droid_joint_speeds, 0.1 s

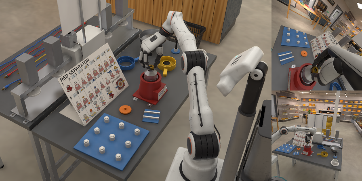R joints 62 44 53 -1 115 -144, 474 -495 970, 2 2 -100, 73 68 3, 22, tips 20 40 177, 34 82 179, 9 85 178, -14 57 86, -30 57 77. Torso joints 424. Base. Camera -19 950 2086, 29 -71 -65, -93 -38 0

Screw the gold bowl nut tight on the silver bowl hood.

[0.05, -0.69, 1.10, 0.83, -1.51, 1.37, 0.95, 0.002, 0.019, -0.007, 0.000, 0.000, 0.000, -0.007, -0.016, -0.016, -0.004, 0.001, -0.010, -0.003, 0.011, -0.007, 0.000, 0.000, 0.000, 0.00]
